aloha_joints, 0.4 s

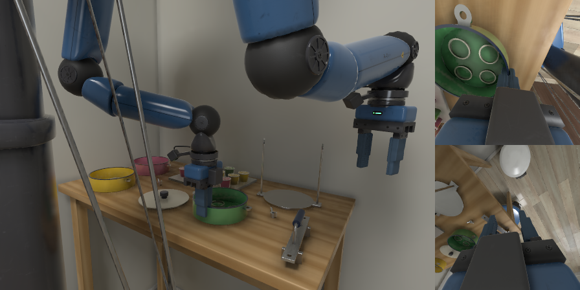R joints -6 12 92 0 -104 6, 509 -170 182, 0 0 -100, 0 -100 0, 50. L joints -38 -22 100 0 -78 -28, 239 90 35, 0 0 -100, -91 -40 0, 4. Torso joints 845. Base. Camera -47 -449 317, 51 84 -19, 86 -51 2
[-0.667, -0.381, 1.749, 0.002, -1.369, -0.488, 0.05, -0.106, 0.218, 1.601, 0.001, -1.821, 0.106, 0.53, 0.845, 0.000, 0.000, 0.000]

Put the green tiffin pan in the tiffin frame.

[-0.634, -0.348, 1.966, -0.002, -1.617, -0.492, 0.00, -0.105, 0.219, 1.599, 0.002, -1.820, 0.105, 0.53, 0.845, 0.000, 0.000, 0.000]
